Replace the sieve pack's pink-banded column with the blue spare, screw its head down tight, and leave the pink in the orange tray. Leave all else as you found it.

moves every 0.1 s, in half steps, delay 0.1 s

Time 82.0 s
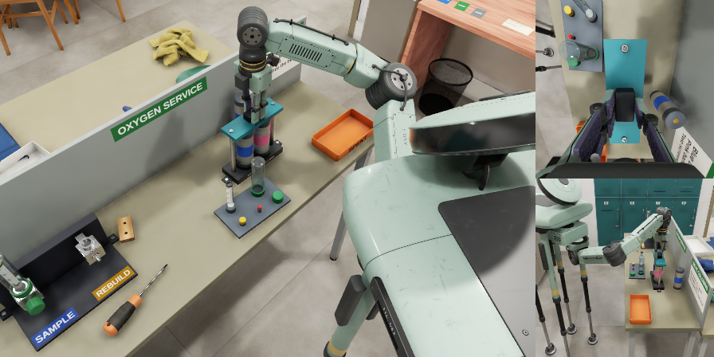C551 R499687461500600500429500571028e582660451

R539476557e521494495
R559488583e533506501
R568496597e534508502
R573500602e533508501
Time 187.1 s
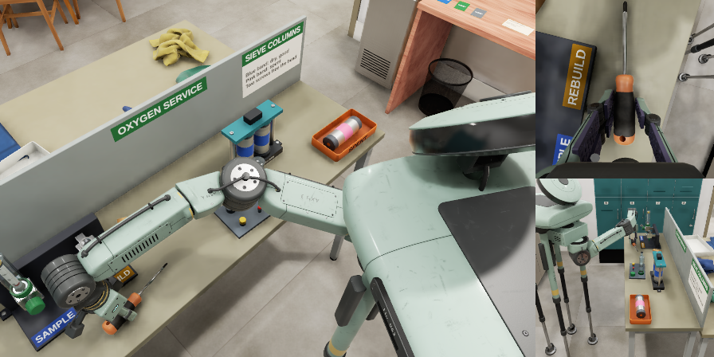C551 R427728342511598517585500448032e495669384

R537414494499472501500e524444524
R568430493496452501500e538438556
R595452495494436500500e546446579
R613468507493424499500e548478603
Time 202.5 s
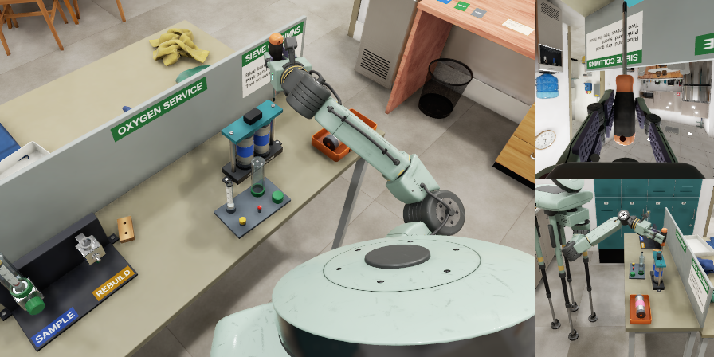C551 R514654472478528593403500476032e595681373

R503500503
hold
hold
hold
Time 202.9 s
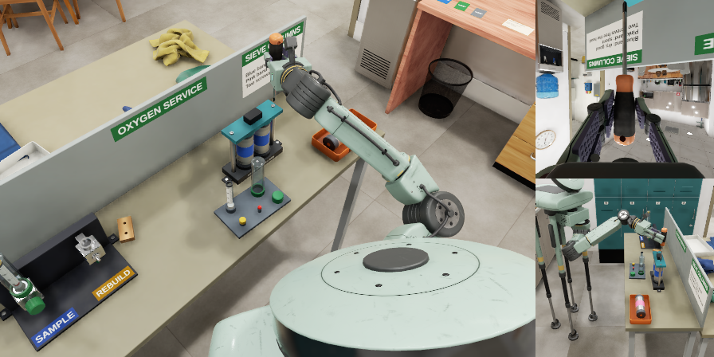C551 R514654472478528593403501476032e595682373

hold
R500500500
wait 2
R499506501
R499510501501500501500
R497514500
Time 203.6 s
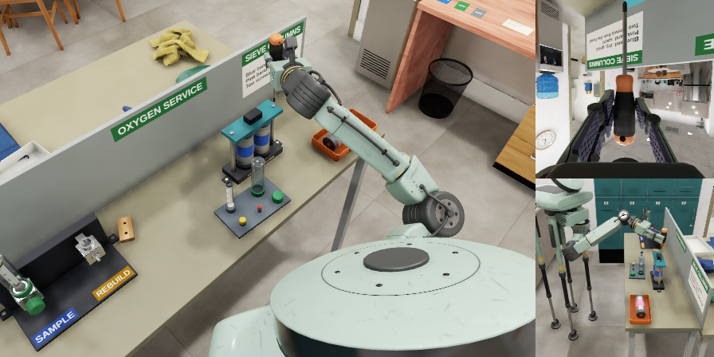C551 R514655472477527593403500476032e595682373

R497514500
R499514501
R500514500
R500510500
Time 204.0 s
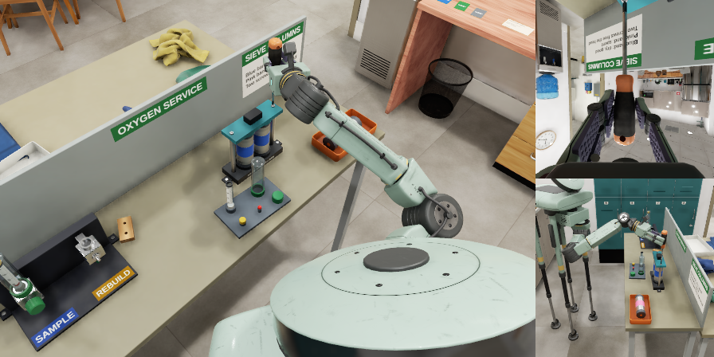C551 R513658472477527594403500476032e595685373

hold
hold
R499506501500514500500
R497508500499528501500
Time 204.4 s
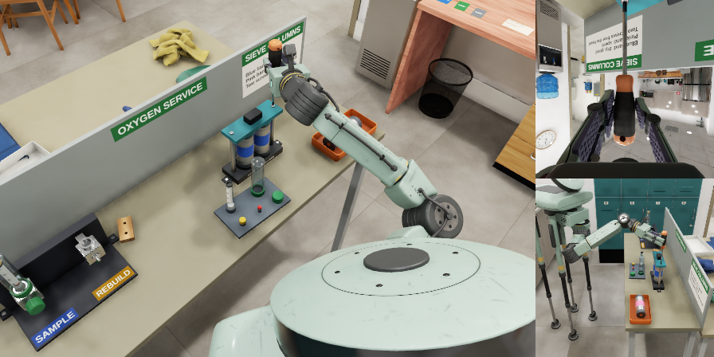C551 R514658472480526594402500480032e595684373

R496510501499534499500
R496510501497536500500
R499508501499536501500
R497508503499536501500
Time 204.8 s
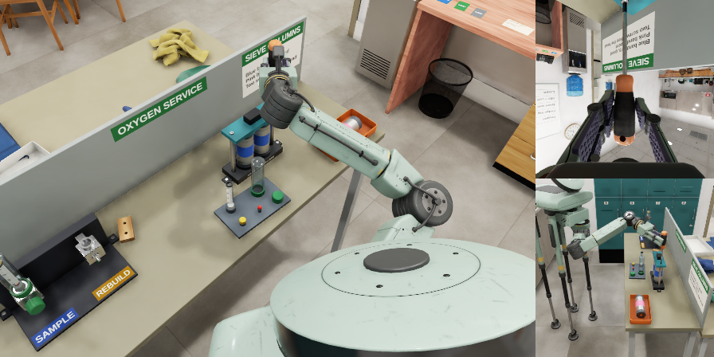C551 R513659472504526597400500504032e587678379

R497508503497536500500
R497508503497538500500
R497508503499540501500
R499506501499538501500
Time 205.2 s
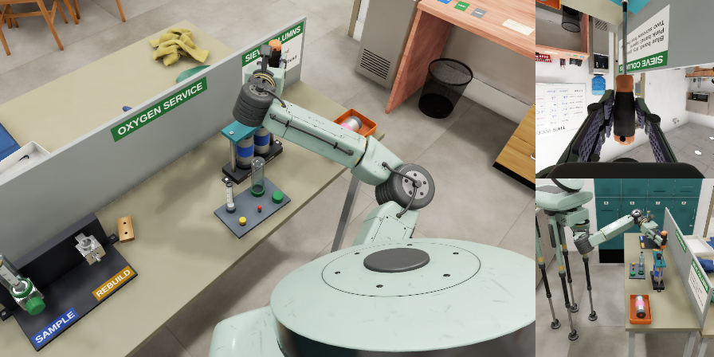C551 R512659472526526593404501527032e576671384

R500506503499532501500
R500506503497522503500
R501506501497516503500
R501506501499516501500
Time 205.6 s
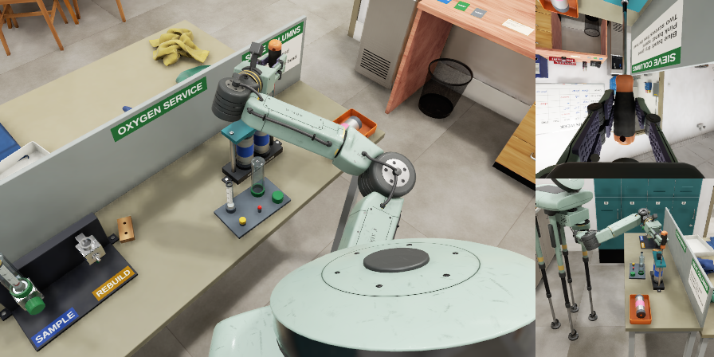C551 R512659472539526588409500541032e569669387

R499506501499516501500
R499500501500496500500
hold
hold
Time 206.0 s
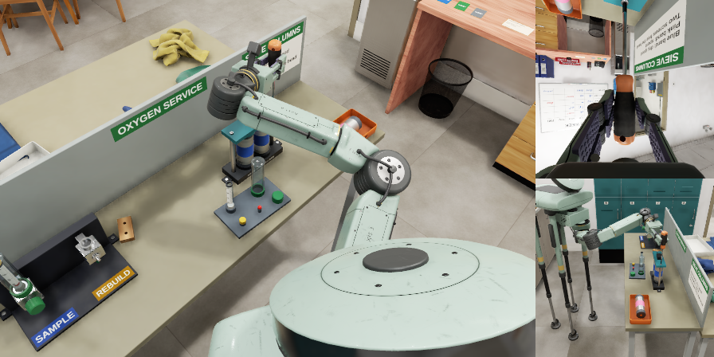C551 R512659472540526588409500541032e568669387

hold
R500500500
R501490501500496500500
R503466500500486500500
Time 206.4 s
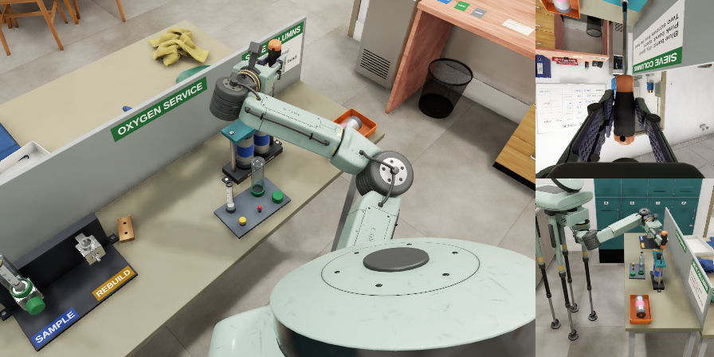C551 R512658472539526588408501540032e569668387

R497450492501474501500
R486456478500458503500
R473476468500446500500
R464490459500440500500
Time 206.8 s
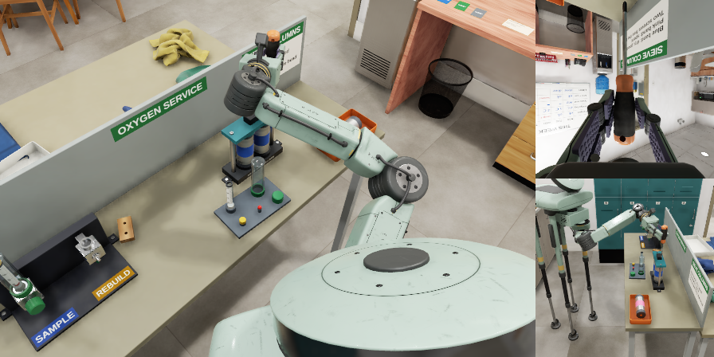C551 R509650469514527595401500515032e578670383

R458498454500438500500
R457500452500438500500
R458500454500438500500
R457502452500438500500
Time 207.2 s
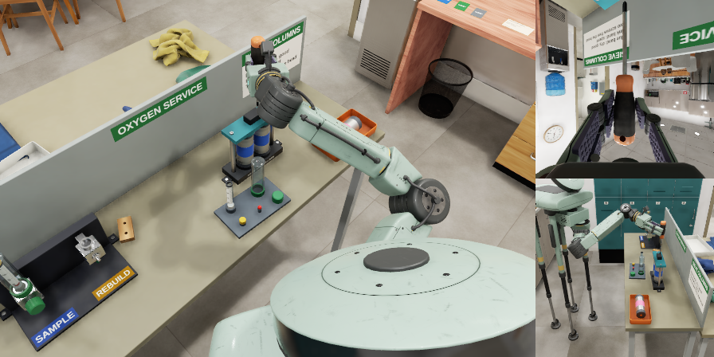C551 R501650459474527593404500473032e590681377

R457502452500438500500
R456500454500438500500
R458500460500440500500
R461502462500446500500
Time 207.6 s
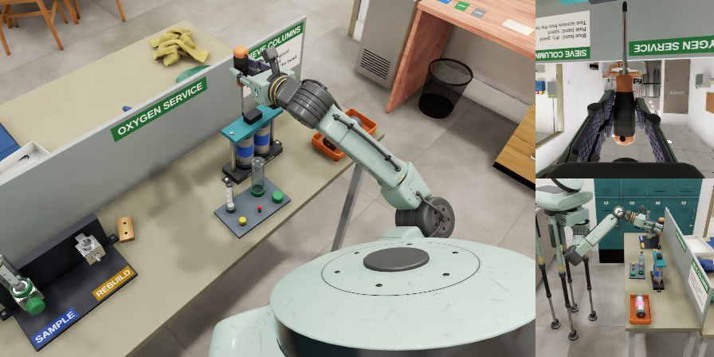C551 R492650450438527574424500435032e593691375

R467510471500458500500
R480524480500474500500
R491528492500488500500
hold
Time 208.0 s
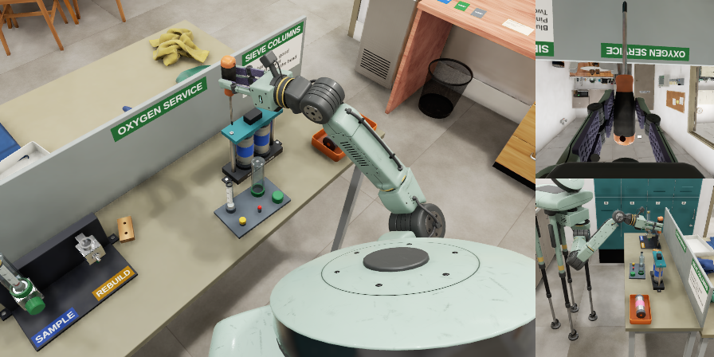C551 R488653446424527559439500421032e592699377

hold
hold
R497506500500498500500
R497514500497496500500e501506499
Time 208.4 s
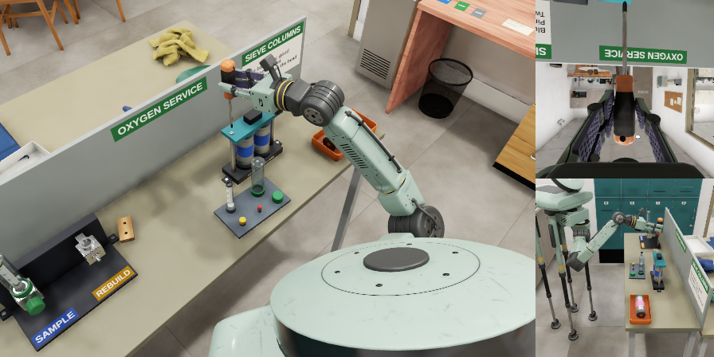C551 R487654446423527558439501420032e592699377

R497516500e503506497
R500514500
R500514500
R500516500
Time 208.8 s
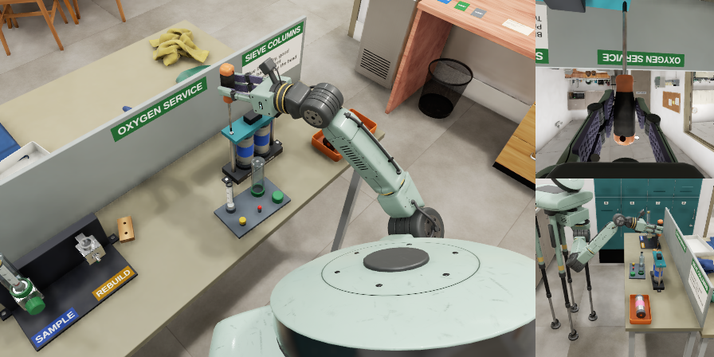C551 R487658446423527557440500420032e592701376

R500510500
R500504500500498500500
hold
hold
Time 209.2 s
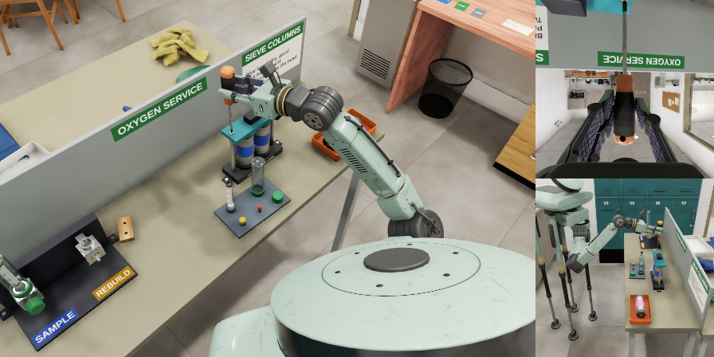C551 R487658446422527557441500419032e592702376

R497506500499516499500
R496510499499532499500
R494510497499540499500
R496510499497538500500
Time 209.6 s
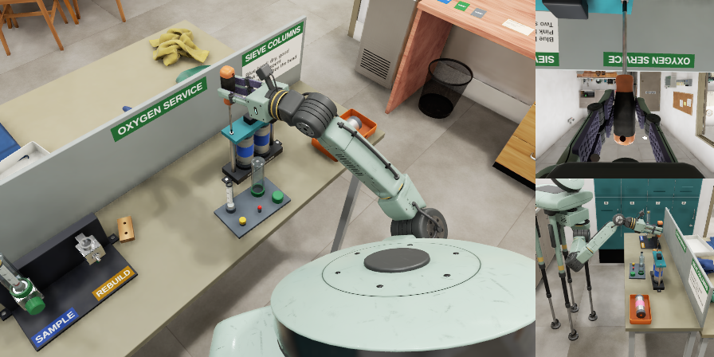C551 R487658445434526570428501431032e594698375

R497510500496538499500
R496508499497538500500
R494508500497540500500
R494508500497538500500
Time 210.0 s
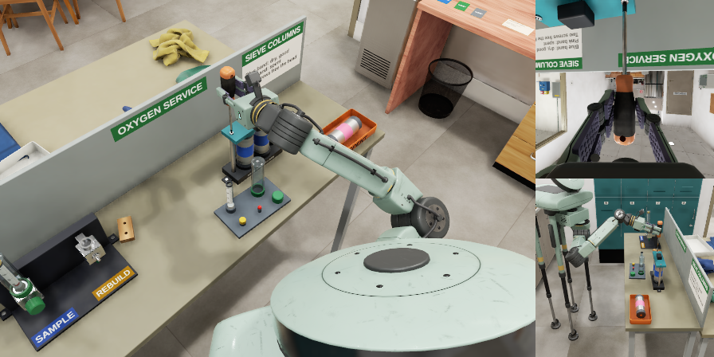C551 R486659445454526585412501452032e590689378

R496508501494540500500e462436522
R496508501496540501500
R494508500497542500500
R494508500497542500500
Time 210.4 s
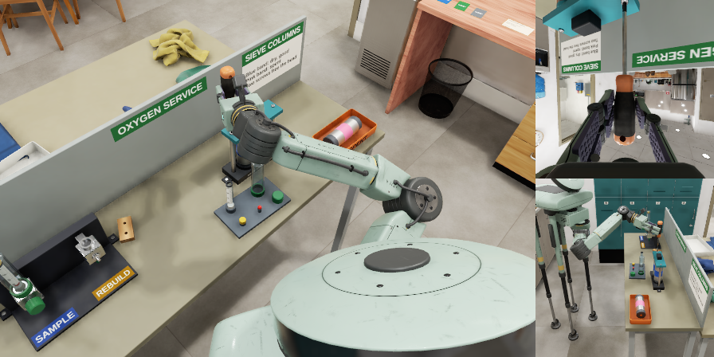C551 R486659445478527594403501477032e582677382

R496508501497542500500
R496508501497540503500
R499508501497532503500
R499508501497522503500
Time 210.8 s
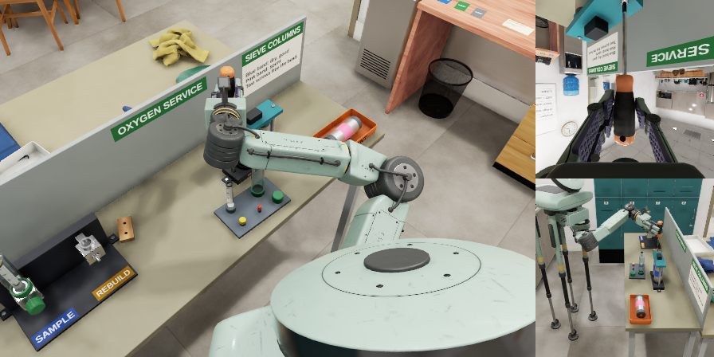C551 R485659444502526596400501502032e570668386

R499508501497516503500
R497508503496516501500
R497508503497516500500
R499508501499516501500
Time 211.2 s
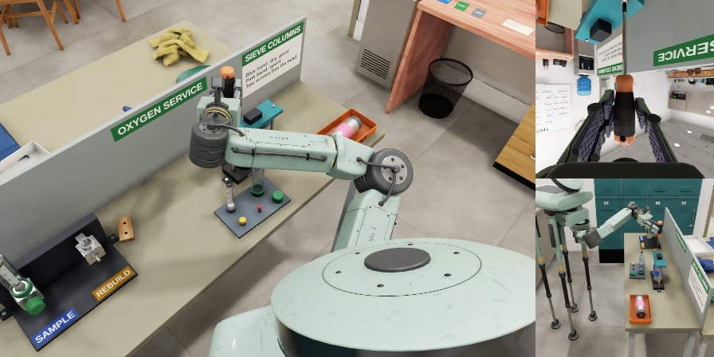C551 R485659445511527596401501511032e565665388

R499508501497516503500
R499508501497518503500
R497508503497518500500
R497508503499518501500
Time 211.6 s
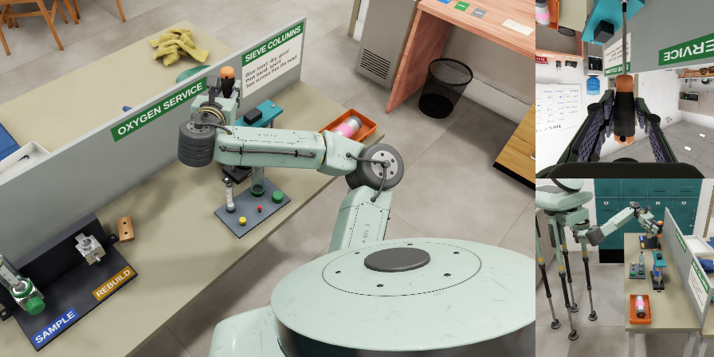C551 R484659444520526594402501520032e560663389

R499508501497516503500
R499506501497516503500
hold
hold
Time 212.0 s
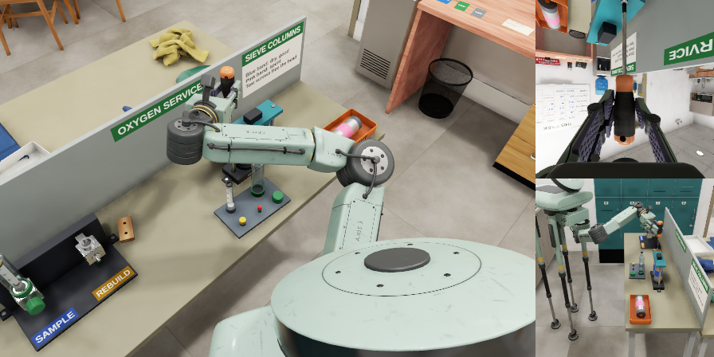C551 R484659445527527593404501528032e556661390

hold
R501476501499494501500
R500448500494486503500
R490446496476486507500
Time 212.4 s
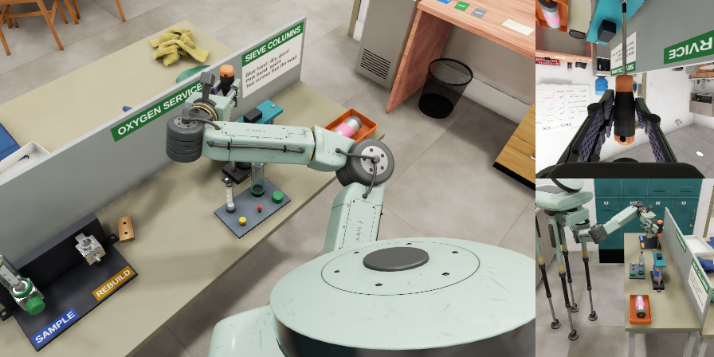C551 R484654445523529593403500523032e558660389

R479474490456494510500
R469508486439504514500e442472502
R469532481431512516500e440452489
R473548473430516518500e455450484
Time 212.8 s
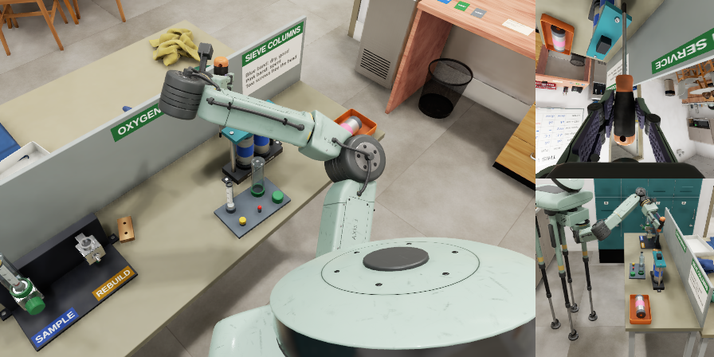C551 R479654442519564574403500525032e548655388

R478560468430516521500e467464488
R485568461434520522500e483480492
R497572452441526523500e499496499
R511568443452536523500e518506501
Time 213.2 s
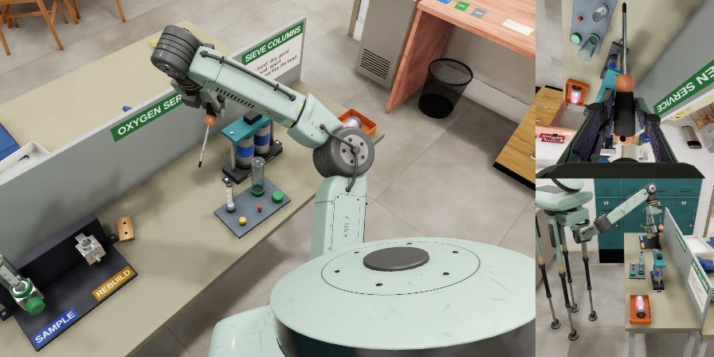C551 R476667434515592535408500539032e544650387

R523562439461544520500e540520502
R539556432471556519500e558524501
R547548423480566514500e571520493
R550540414487574510500e576510482
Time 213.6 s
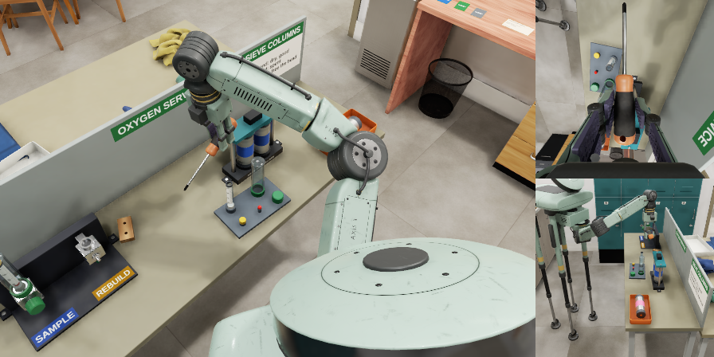C551 R482679421509599510429499570032e555653386

R547536403492578509500e577502472
R540534396494580509500e576496465
R530536389494580509500e570488459
R513534387497578509500e557482458
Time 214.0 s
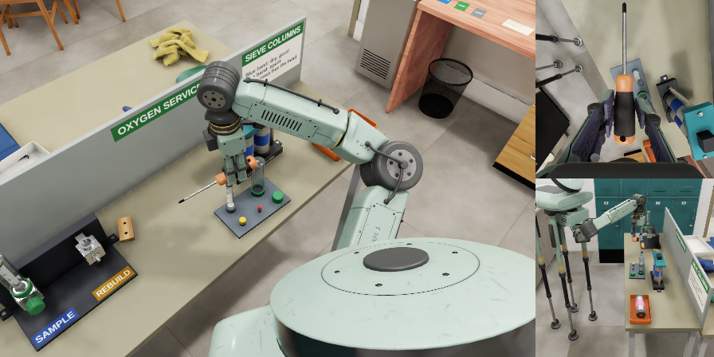C551 R490686401506600502476499597032e570653379

R501536381497580509500e545496471
R487534381499580510500e523514494
R474536383499580510500e504522510
R459538385503580508500e476520527
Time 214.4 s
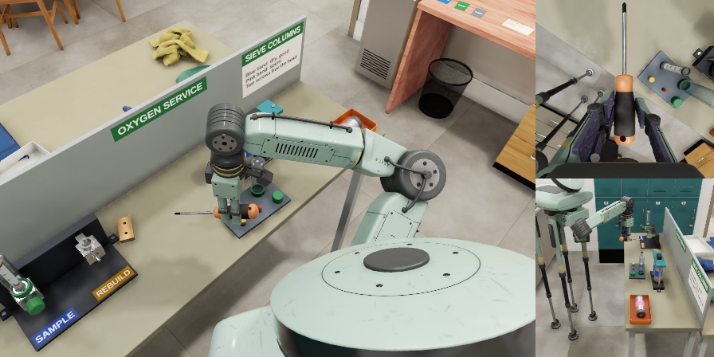C551 R488693377500600500532500595032e575653376

R446536386503580508500e451508533
R432536395506580508500e421500541
R422536405506580508500e392498545
R411536416507580507500e363502548
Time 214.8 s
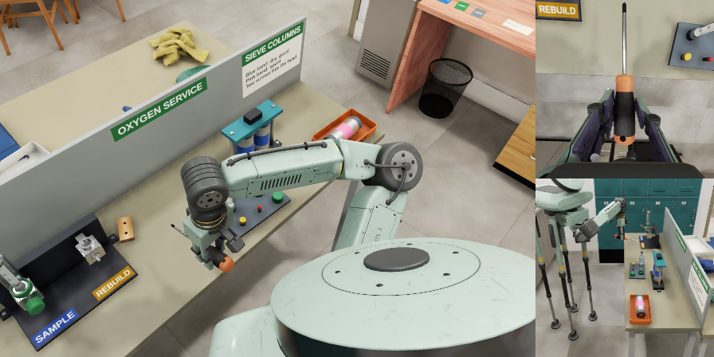C551 R475700356497600505578499563032e560653384

R404536426507580507500e342504539
R396536438509578506500e328512528
R390536449510580504500e325518514
R385538466511580503500e329526498
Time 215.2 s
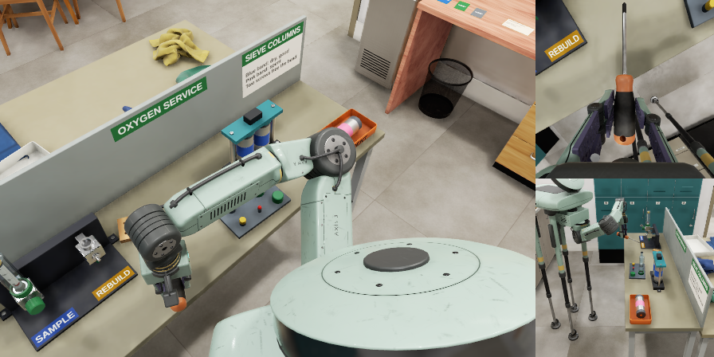C551 R454707343500599512599499511032e526654390

R388538480511578503500e357514481
R392542493510574501500
R404548504510568501500
R432562509507550501500
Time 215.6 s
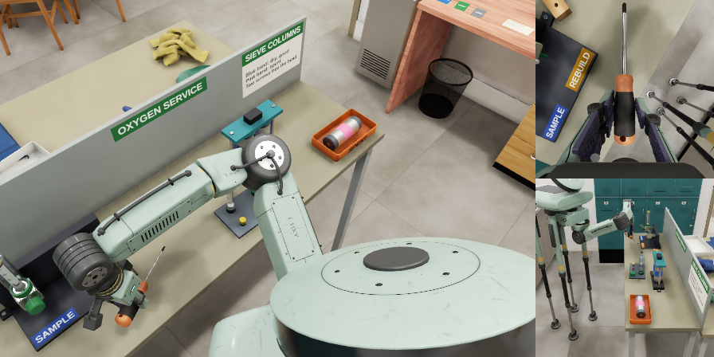C551 R433716341509598517592498460032e500656384

R458574509506532503500
R482570504
R494558503501504501500e490522504
R500542500e496514504
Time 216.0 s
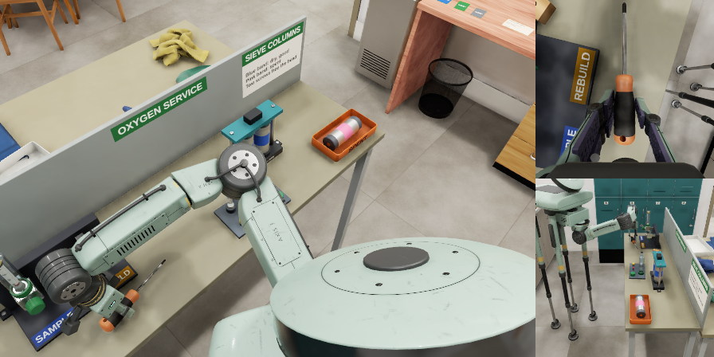C551 R427729342511598517585500447032e494661384

R500532500500500500520
R500516500
hold
hold
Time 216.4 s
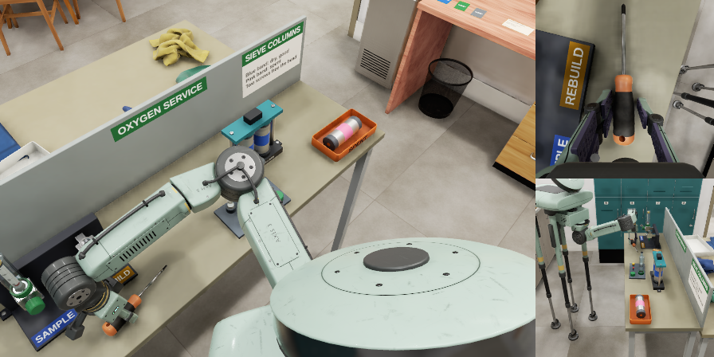C551 R427734342511598517585500447046e493662384

hold
hold
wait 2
R500470500
R500438500500500500528
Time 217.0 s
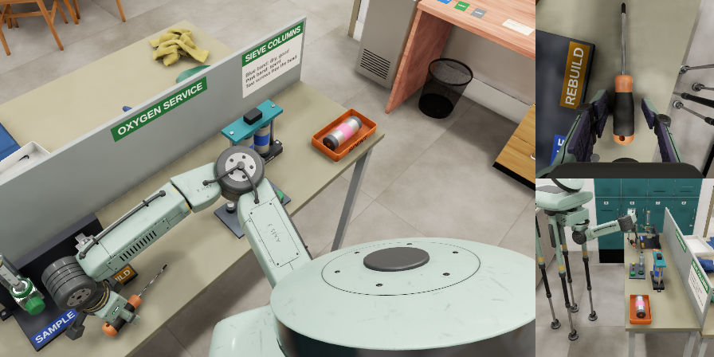C551 R427733342511598517585500447052e493662384

R499408501
R499396501e515452481
R500392500e515450479
R500394500e512454479
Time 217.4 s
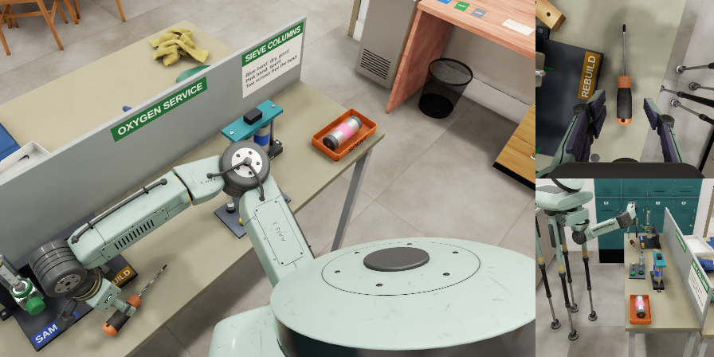C551 R427714342511598517585500447067e496653381

R500406500
R500428500
R500458500
hold
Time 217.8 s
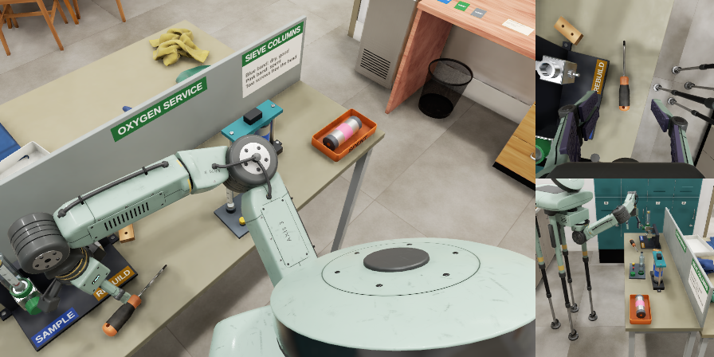C551 R427697342511598517585500447080e497647378

hold
hold
R500500500
hold
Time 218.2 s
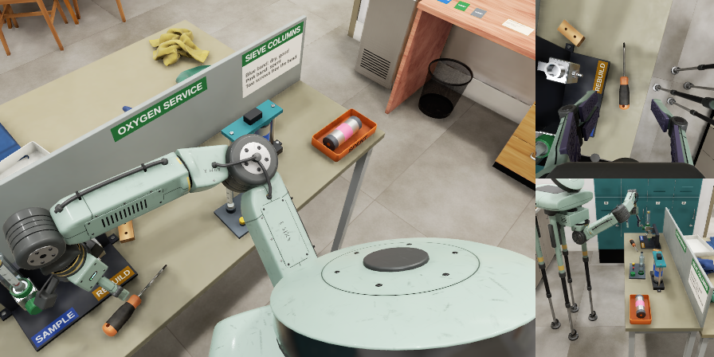C551 R427696342511598517585500447080e497647378

hold
hold
hold
hold
